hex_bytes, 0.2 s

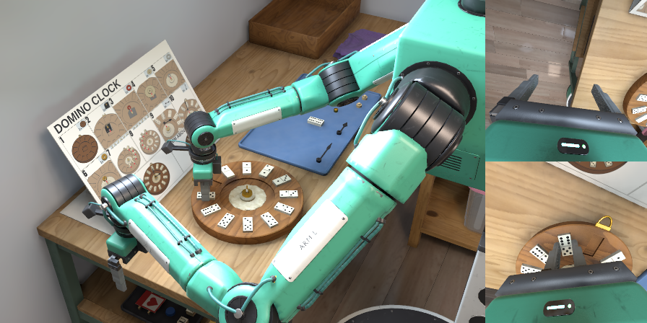R -119 1110 1211, 0 100 0, -1 0 100, 23. L -247 1034 894, 0 100 0, 49 0 87, 110. Base. Camera 1155, -1 64 77, 100 2 0

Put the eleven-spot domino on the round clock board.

8008008007FC7F7800B33800800800800800800000800800800
